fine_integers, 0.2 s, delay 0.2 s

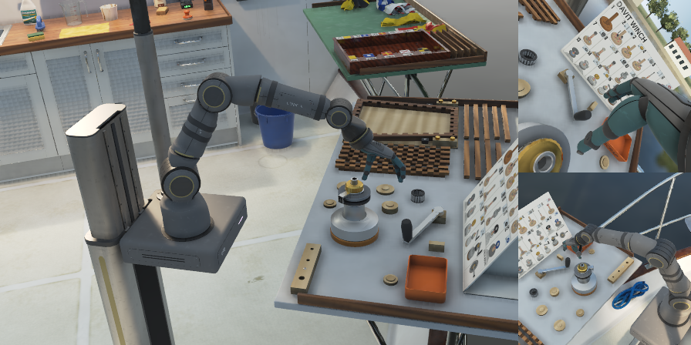R 585 116 197, 1 0 -100, 99 11 1, 79, tips 13 -6 105, 17 85 105, 4 87 105. Base. Camera 727 -1302 1003, -28 83 -48, 96 28 -8
58527,11599,19679,20887,23374,58,7906,1327,-558,10478,1727,8537,10538,353,8680,10495,0,0,0

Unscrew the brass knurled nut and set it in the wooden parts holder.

52810,12746,20300,24742,19316,62,6595,1313,73,10460,1821,7777,10546,356,7796,10493,-4,7,2
